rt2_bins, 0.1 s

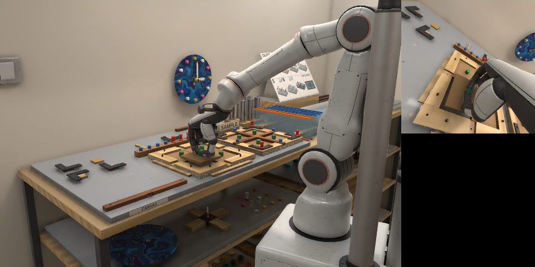R 500 -112 892, 3 -1 -100, 91 -42 3, 2, tips 24 49 154, 26 82 156, 9 64 89, -15 61 79, -31 59 72. Base. Camera -107 976 1312, 47 -84 -26, -87 -49 -1

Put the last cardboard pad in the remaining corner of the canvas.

0 127 129 125 128 128 128 255 128 128 128 128 128 128 128 128 128 128 128 128 128 128 128 128 128 128
